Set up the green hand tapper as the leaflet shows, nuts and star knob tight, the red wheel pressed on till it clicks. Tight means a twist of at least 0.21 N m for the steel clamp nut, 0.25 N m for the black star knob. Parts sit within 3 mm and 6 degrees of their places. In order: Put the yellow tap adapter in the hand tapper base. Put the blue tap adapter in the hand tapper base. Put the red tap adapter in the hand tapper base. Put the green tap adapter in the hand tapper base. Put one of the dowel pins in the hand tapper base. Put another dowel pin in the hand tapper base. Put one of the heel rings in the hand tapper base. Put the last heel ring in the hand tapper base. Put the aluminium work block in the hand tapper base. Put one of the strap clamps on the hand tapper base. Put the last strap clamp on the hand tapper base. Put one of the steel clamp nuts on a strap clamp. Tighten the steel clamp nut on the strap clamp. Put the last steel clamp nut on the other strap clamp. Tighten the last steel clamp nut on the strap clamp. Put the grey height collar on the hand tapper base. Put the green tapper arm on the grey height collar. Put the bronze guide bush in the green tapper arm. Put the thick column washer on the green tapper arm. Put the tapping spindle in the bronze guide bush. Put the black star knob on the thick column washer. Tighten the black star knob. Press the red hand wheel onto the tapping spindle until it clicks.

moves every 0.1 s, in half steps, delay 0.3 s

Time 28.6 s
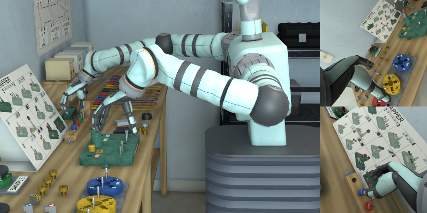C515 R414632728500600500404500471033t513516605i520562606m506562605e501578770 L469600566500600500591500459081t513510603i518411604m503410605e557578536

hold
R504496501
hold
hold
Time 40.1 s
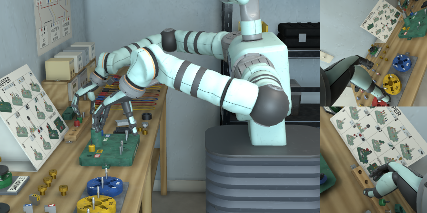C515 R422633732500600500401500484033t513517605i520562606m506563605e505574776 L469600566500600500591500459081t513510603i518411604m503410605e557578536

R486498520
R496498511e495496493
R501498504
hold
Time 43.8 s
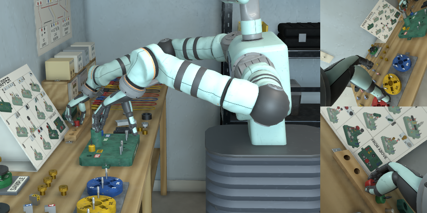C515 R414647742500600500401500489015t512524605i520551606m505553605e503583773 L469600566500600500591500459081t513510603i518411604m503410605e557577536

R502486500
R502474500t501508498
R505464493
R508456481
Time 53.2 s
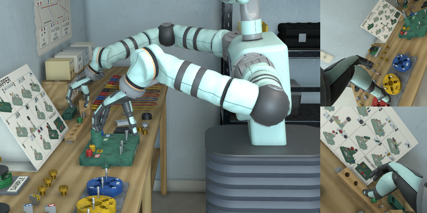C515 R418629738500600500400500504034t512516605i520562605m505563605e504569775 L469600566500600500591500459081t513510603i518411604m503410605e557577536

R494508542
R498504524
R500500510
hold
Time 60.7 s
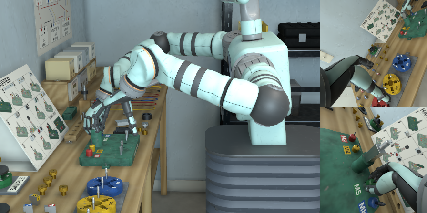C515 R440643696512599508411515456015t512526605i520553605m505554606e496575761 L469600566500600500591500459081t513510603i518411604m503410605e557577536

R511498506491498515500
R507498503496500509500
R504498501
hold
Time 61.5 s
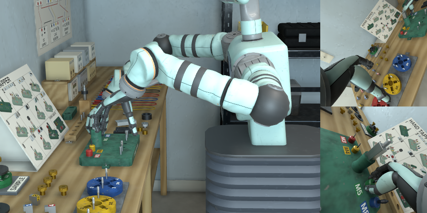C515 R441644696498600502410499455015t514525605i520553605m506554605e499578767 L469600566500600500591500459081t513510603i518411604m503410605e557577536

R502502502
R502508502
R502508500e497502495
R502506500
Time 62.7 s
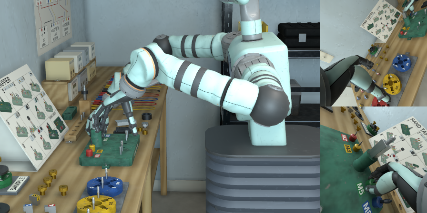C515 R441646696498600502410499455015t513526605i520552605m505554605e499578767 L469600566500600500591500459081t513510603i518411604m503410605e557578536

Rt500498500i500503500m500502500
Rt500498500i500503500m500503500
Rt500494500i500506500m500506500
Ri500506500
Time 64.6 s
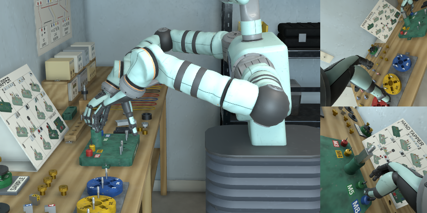C515 R439632702498600501407499464031t513518605i520561605m506561606e502569772 L469600566500600500591500459081t513510603i518411604m503410605e557578536

R469502600500520500500e518498522
R470506598500520500500
R470506598500518500500
R470506598500518500500
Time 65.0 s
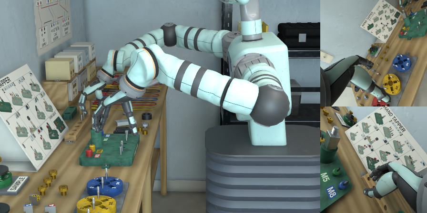C515 R431629723499600501402499478031t513518605i520561605m506561606e507568779 L469600566500600500591500459081t513510603i518411604m503410605e557577536

R470506596500520500500
R471508592500520500500
R474512583502516500500
R480516565502514502500
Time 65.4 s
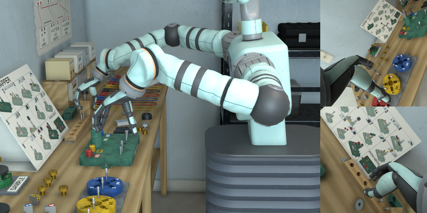C515 R423631744500600500400500492031t513518605i520561605m506561606e510570782 L469600566500600500591500459081t513510603i518411604m503410605e557577536

R487520548500512502500
R493518527
R498514512502502500500
R501506504
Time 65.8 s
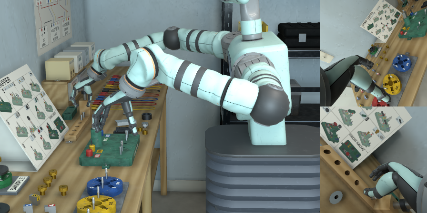C515 R417635761500600500400500504031t513518605i520561605m506561606e510574781 L469600566500600500591500459081t513510603i518411604m503410605e557577536

hold
hold
hold
hold
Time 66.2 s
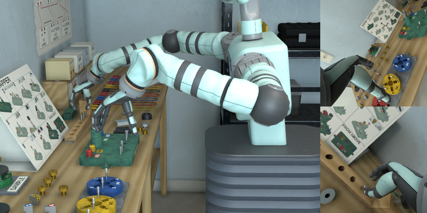C515 R416638763500600500400500506031t513518605i520561605m506561606e509575781 L469600566500600500591500459081t513510603i518411604m503410605e557577536

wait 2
R499508506t500503500i500499500m500498500
R498520510t500507499i499497500m500496499
R501526506t500503500i500497500m500497500
R502526502t500503499m500498499
R502520500t501506499i500496499m500497499
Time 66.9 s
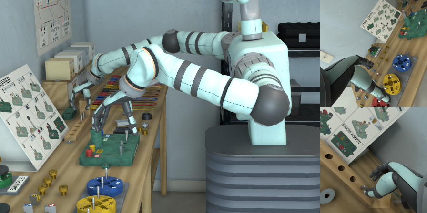C515 R416639764500600500400500506029t513519605i520561605m506560606e509577780 L469600566500600500591500459081t513510603i518411604m503410605e557577536

R502514500t500499500i500499500m500499500e493506493
R502508500t500498500e495500493
hold
hold
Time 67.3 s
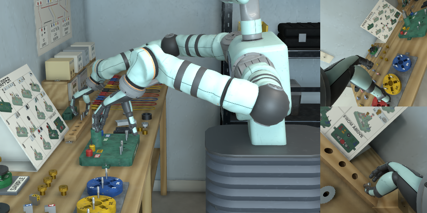C515 R416645764500600500400500506020t513524604i520557605m506557605e508579779 L469600566500600500591500459081t513510603i518411604m503410605e557577536

R504496501
hold
hold
hold
Rt500504500i500494500m500495500
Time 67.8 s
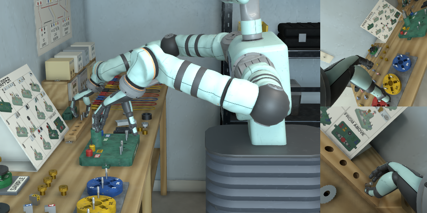C515 R416646764500600500400500506023t513521604i520557605m506557605e508579779 L469600566500600500591500459081t513510603i518411604m503410605e557577536

hold
Ri500494500m500495500
Rt500503501i500494500m500495500
Rt500503501i500494500m500495500
Rt500504500i500494500m500495500
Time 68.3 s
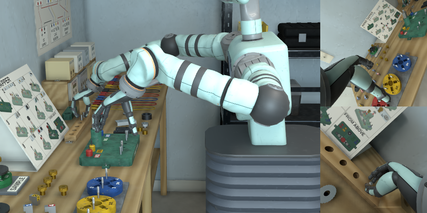C515 R416646764500600500400500506015t513524604i520552606m506553605e508579779 L469600566500600500591500459081t513510603i518411604m503410605e557577536

Rt500506500i500493500m500494500
Rt500506500m500494500
Rt500504500m500497500
Rt500504498i499497498m499498498
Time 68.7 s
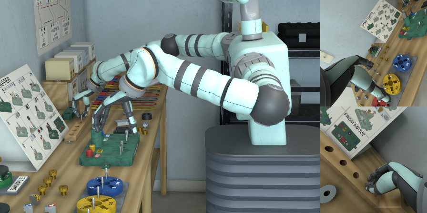C515 R416646764500600500400500506005t513528605i521546606m506547606e508579779 L469600566500600500591500459081t513510603i518411604m503410605e557577536

Rt500505498
Ri499499499
hold
hold
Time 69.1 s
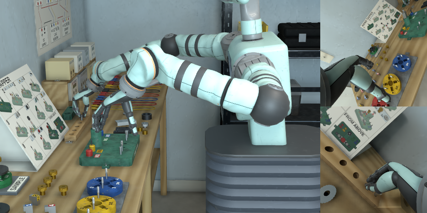C515 R416646764500600500400500506002t513529605i520543605m505546605e508579779 L469600566500600500591500459081t513510603i518411604m503410605e557577536

R502486500
R502474500
R504462501498498500500
R507450497498494500500
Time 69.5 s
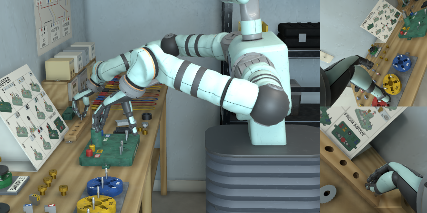C515 R416645764500600500400500506002t513530605i520544605m505546605e508579779 L469600566500600500591500459081t513510603i518411604m503410605e557577536

R514438480500490500500
R524430458500486500500
R536440436500482500500
R546458417500482500500
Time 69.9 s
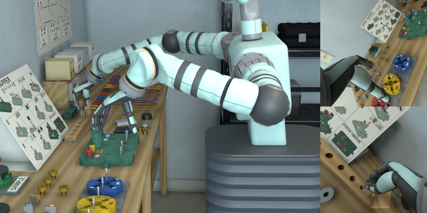C515 R417635762500600500400500502002t513530605i520544605m505546605e510573782 L469600566500600500591500459081t513510603i518411604m503410605e557577536

R550476408500482500500
R550488406498482498500
R550492406498482498500e492486490
R550494404498480500500e490484488
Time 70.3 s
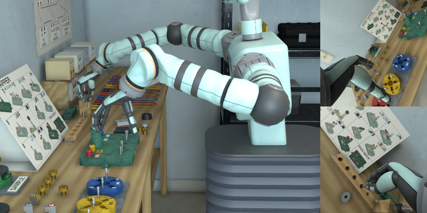C515 R426625745499600500401499488002t513530605i520544605m505546605e513567784 L469600566500600500591500459081t513510603i518411604m503410605e557577536

R552494404500480500500e486492485
R552494404500482498500e481496480
R552494404498482498500e478494476
R552494404498482500500
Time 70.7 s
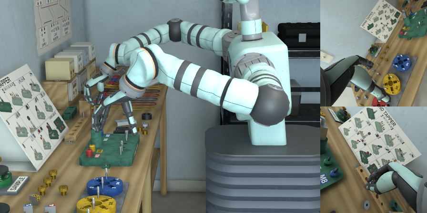C515 R437624724499600501403499474002t513530605i520544605m505546605e511564782 L469600566500600500591500459081t513510603i518411604m503410605e557577536

R550494406498482500500
R550494406498480498500
R552498406500480500500
R550506408500482500500
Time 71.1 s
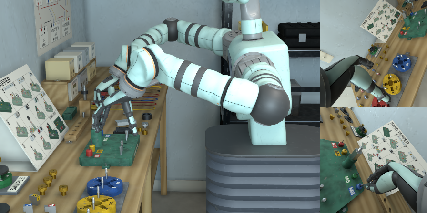C515 R449623702499600500408499461002t513530605i520544605m505546605e506563776 L469600566500600500591500459081t513510603i518411604m503410605e557577536

R546522417498482500500
R540540428498482500500
R527550454500486500500
R516552479500490500500
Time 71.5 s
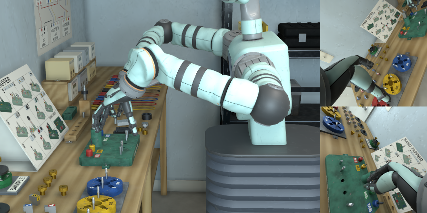C515 R460626682500600500414500448002t513530605i520544605m505546605e499565765 L469600566500600500591500459081t513510603i518411604m503410605e557577536

R508540491498494500500
R504524499498496500500
R504510503
hold
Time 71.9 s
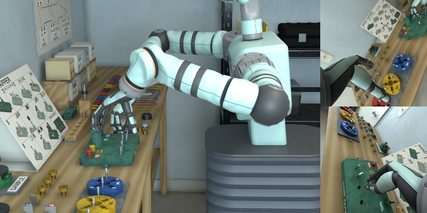C515 R464637675500600500419500441002t513530605i520544605m505546605e496574760 L469600566500600500591500459081t513510603i518411604m503410605e557577536

hold
hold
hold
R502498502
hold
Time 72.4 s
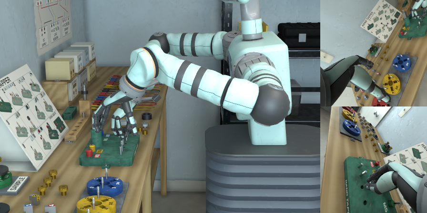C515 R464639675500600500420500441002t513530605i520544605m505546605e496575760 L469600566500600500591500459081t513510603i518411604m503410605e557577536

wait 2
R502502500497500504500
R502508502495500505500
R502508502
R502506502
R504504503
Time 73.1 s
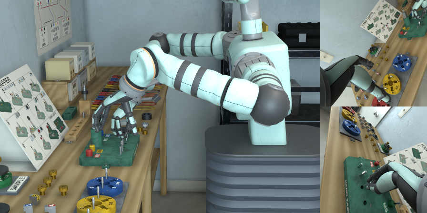C515 R464639675498600498420498441002t513530605i520544605m505546605e496577761 L469600566500600500591500459081t513510603i518411604m503410605e557577536

R504502501
R502502500
R502504502
hold
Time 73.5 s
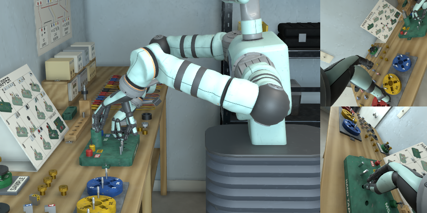C515 R464641675498600498420497441002t513530605i520544605m505546605e496578761 L469600566500600500591500459081t513510603i518411604m503410605e557577536

R502502502
hold
Rt499504499
hold
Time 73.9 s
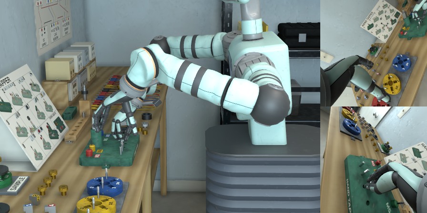C515 R464642675498600498420497441002t513530605i520543605m505546605e496579761 L469600566500600500591500459081t513510603i518411604m503410605e557577536

hold
R502492502
R502486502
R504480501e497484495
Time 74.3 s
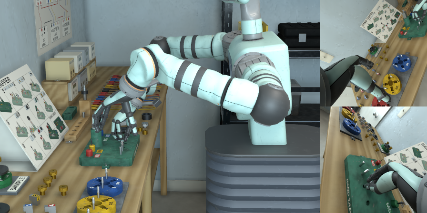C515 R464642675498600498420497441002t512530605i520543605m505546605e496579761 L469600566500600500591500459081t513510603i518411604m503410605e557577536

R504480501e498480500
R502486502
hold
hold
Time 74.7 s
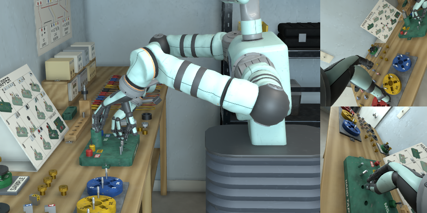C515 R464639675498600498420497441002t512530605i520543605m505546605e496576761 L469600566500600500591500459081t513510603i518411604m503410605e557577536

hold
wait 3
R504504501
R504512501502500502500
R504510501
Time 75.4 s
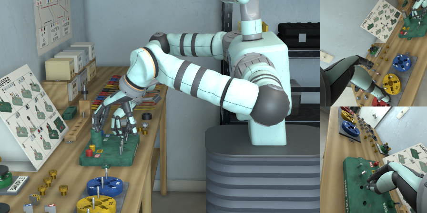C515 R464639675498600498420497441002t512530605i520543605m505546605e496575761 L469600566500600500591500459081t513510603i518411604m503410605e557577536

R504506501
R502504502
R502502502
R502502502
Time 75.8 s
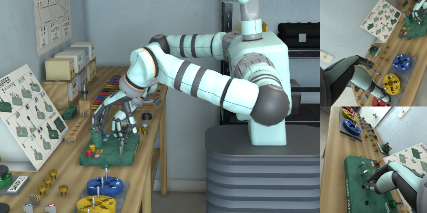C515 R464641675497600498420497441002t512530605i520543605m505546605e496577761 L469600566500600500591500459081t513510603i518411604m503410605e557577536

R502504502
hold
hold
hold
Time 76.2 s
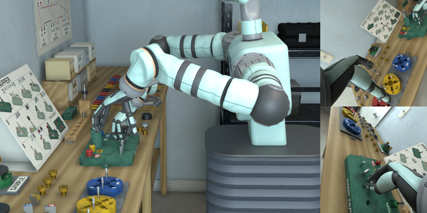C515 R464642675497600498420497441002t512530605i520543605m505546605e496578761 L469600566500600500591500459081t513510603i518411604m503410605e557577536

hold
hold
R504494503
R504486503
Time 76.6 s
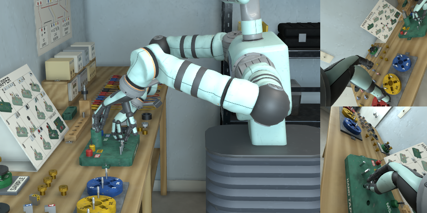C515 R464642675497600498420497441002t512530605i520543605m505546605e496578761 L469600566500600500591500459081t513510603i518411604m503410605e557577536

R502480500
R502480500
R504486501
hold
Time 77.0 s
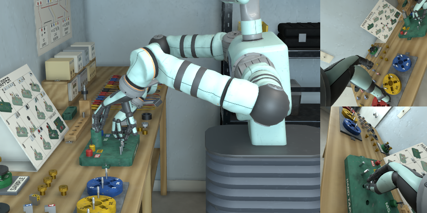C515 R464640675497600498420497441002t512530605i520543605m505546605e496577761 L469600566500600500591500459081t513510603i518411604m503410605e557577536

R502496502
hold
hold
hold
hold
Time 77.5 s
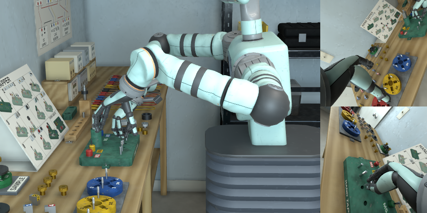C515 R464639675497600498420497441002t512530605i520543605m505546605e496576761 L469600566500600500591500459081t513510603i518411604m503410605e557577536

R502506502498500500500
R501514504
R501512504
R502504502
R502502502
R504502503
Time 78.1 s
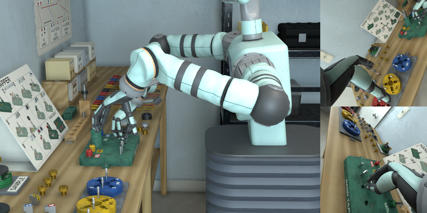C515 R464641675497600498420497441002t512530605i520543605m505546605e496577761 L469600566500600500591500459081t513510603i518411604m503410605e557577536

R504504503
R502504502t501504499
R502504502
hold
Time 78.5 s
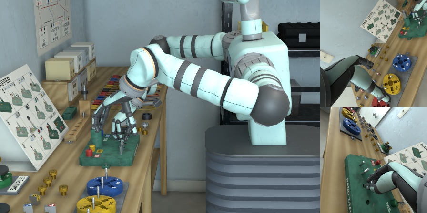C515 R464642675497600498420496441002t512530605i520543605m505546605e497579761 L469600566500600500591500459081t513510603i518411604m503410605e557577536

hold
hold
hold
R502504500
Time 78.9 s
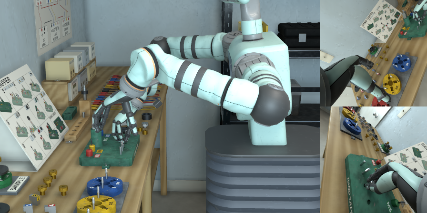C515 R464643675497600498420496441002t512530605i520543605m505546605e497579761 L469600566500600500591500459081t513510603i518411604m503410605e557577536

R502510500
R502510502
R504508503
hold
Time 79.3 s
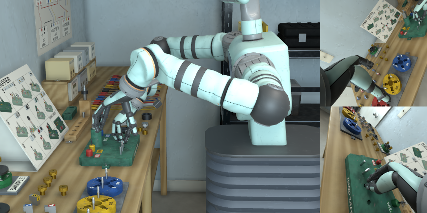C515 R464644675497600498420496441002t513530605i520543605m505546605e496580761 L469600566500600500591500459081t513510603i518411604m503410605e557577536

hold
hold
Rt500502499i500499500m500499500
Rt500501500i500499500m500499500
